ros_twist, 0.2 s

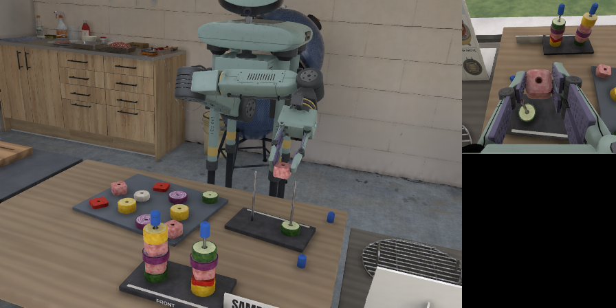R 814 290 189, 82 -6 -57, -7 -100 0, 36. Base. Camera 1672 428 526, -89 -28 -35, -31 95 5

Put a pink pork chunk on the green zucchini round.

twist: {linear: {x: -0.044, y: 0.116, z: -0.009}, angular: {x: 0.00, y: -0.02, z: -0.11}}
gripper: {position: 0.032}
cmd_vel: {linear: {x: 0.000, y: 0.000}, angular: {z: 0.00}}
